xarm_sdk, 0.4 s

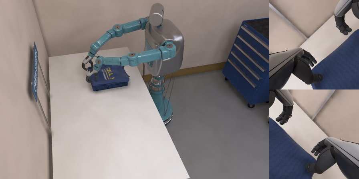R 682 -114 907, -12 0 -99, 99 2 -12, 40, tips 15 19 124, 21 75 126, 4 74 125. L 677 60 907, -12 0 -99, -99 -2 12, 40, tips 15 -19 124, 21 -74 125, 4 -74 125. Base. Camera 839 1577 2258, -25 -67 -70, -95 31 4
right.set_servo_cartesian([681.5, -113.8, 906.6, -173.0, 0.0, 91.0])
right.set_gripper_position(357)
right.move_thumb(15.1, 19.1, 124.3)
right.move_index(21.1, 74.6, 125.5)
right.move_middle(4.0, 74.2, 125.2)
left.set_servo_cartesian([677.3, 60.5, 907.0, 173.1, 0.1, -88.9])
left.set_gripper_position(355)
left.move_thumb(15.4, -19.3, 124.3)
left.move_index(21.3, -74.4, 125.4)
left.move_middle(3.7, -74.3, 125.5)
base.move(0.0, 0.0, 0.0)

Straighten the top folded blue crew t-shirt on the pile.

right.set_servo_cartesian([677.9, -115.6, 948.3, -175.0, 0.1, 91.1])
right.set_gripper_position(355)
right.move_thumb(15.2, 19.0, 124.4)
right.move_index(21.0, 75.0, 125.7)
right.move_middle(4.0, 75.1, 125.1)
left.set_servo_cartesian([674.0, 62.0, 949.1, 175.1, 0.2, -88.9])
left.set_gripper_position(353)
left.move_thumb(15.4, -19.4, 124.3)
left.move_index(21.3, -74.2, 125.3)
left.move_middle(3.7, -74.2, 125.5)
base.move(-0.1, 0.2, 0.0)
